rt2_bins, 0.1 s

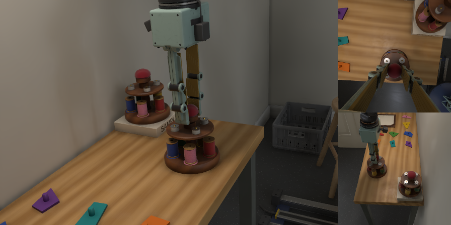R 765 -574 137, 0 0 -100, -100 7 0, 45. Camera 1490 -178 487, -78 -48 -39, -49 87 -9

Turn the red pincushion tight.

0 128 128 128 128 128 96 204
